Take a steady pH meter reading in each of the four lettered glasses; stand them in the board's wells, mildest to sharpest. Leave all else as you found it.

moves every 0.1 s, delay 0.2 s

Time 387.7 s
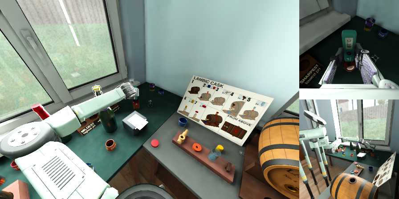C538 R473610410501560580600500499031e421570287 E494538

hold
hold
hold
hold
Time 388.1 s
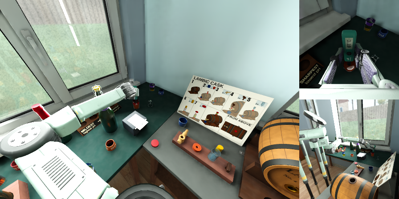C538 R473610410501560580600500499031e421570287 E494538

hold
hold
hold
hold
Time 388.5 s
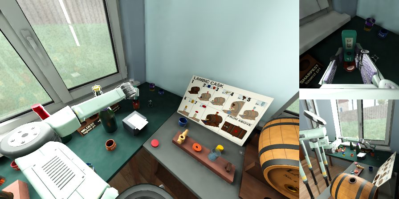C538 R473610410501560580600500499031e421570287 E494538

hold
hold
hold
hold
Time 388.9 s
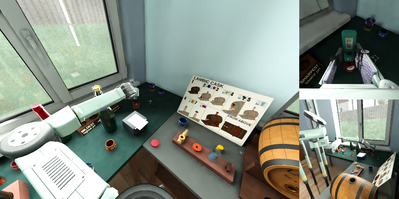C538 R473610410501560580600500499031e421570287 E494538

hold
hold
hold
hold
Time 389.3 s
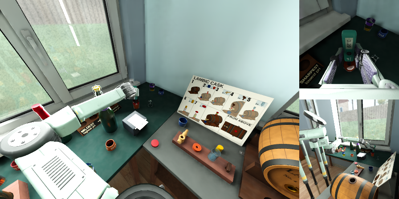C538 R473610410501560580600500499031e421570287 E494538

hold
hold
hold
hold
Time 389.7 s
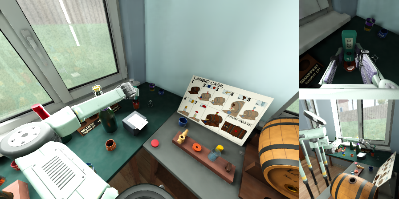C538 R473610410501560580600500499031e421570287 E494538

hold
hold
hold
hold
